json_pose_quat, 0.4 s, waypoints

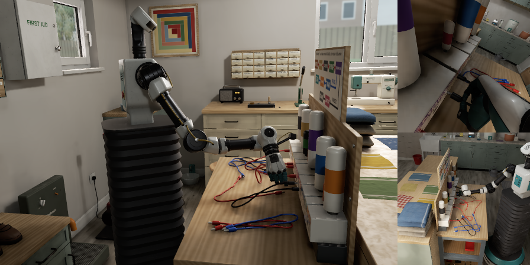R 460 -533 70, 25 -12 -96, -44 -90 0, 0, tips 18 37 106, 19 52 108, 6 46 62, -10 44 55, -22 42 51. Base. Camera -276 -1624 593, 31 92 -22, 94 -33 -4
{"arm": {"position": [0.460, -0.533, 0.070], "rotation": [0.031, 0.964, -0.224, 0.138], "gripper": 0.000, "thumb": [0.018, 0.037, 0.106], "index": [0.019, 0.052, 0.108], "middle": [0.006, 0.046, 0.062], "ring": [-0.010, 0.044, 0.055], "little": [-0.022, 0.042, 0.051]}, "base": [0.000, 0.000, 0.000]}

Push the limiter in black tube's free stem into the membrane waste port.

{"arm": {"position": [0.470, -0.538, 0.072], "rotation": [0.039, 0.961, -0.223, 0.161], "thumb": [0.021, 0.058, 0.093], "index": [0.024, 0.032, 0.093], "middle": [0.006, 0.045, 0.061], "little": [-0.021, 0.042, 0.051]}}
